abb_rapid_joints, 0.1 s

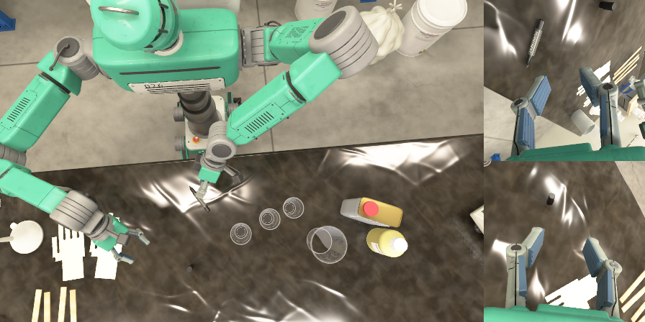R joints 94 38 106 102 77 71 14, 603 -128 215, 52 39 -76, 74 -65 18, 50. L joints 151 20 45 128 96 26 -6, 439 59 187, 45 -37 -81, 83 -16 54, 39. Torso joints 302. Base. Camera 516 176 1042, -17 1 -98, 7 100 0
T_ROB_R: MoveAbsJ [93.6,38.0,105.8,102.1,77.0,71.2,13.8], vmax, fine, tool0;
T_ROB_R: g_MoveTo 50.4;
T_ROB_L: MoveAbsJ [151.2,20.0,45.3,127.7,95.8,25.8,-5.5], vmax, fine, tool0;
T_ROB_L: g_MoveTo 39.2;
Set_torso [301.7];
Set_base [0.0,0.0,0.0];

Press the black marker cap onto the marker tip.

T_ROB_R: MoveAbsJ [92.7,32.7,104.3,94.8,78.4,71.2,10.0], vmax, fine, tool0;
T_ROB_R: g_MoveTo 43.3;
T_ROB_L: MoveAbsJ [148.8,15.1,47.2,125.0,99.2,30.5,-13.6], vmax, fine, tool0;
T_ROB_L: g_MoveTo 31.1;
Set_torso [297.6];
Set_base [0.0,-0.1,0.0];
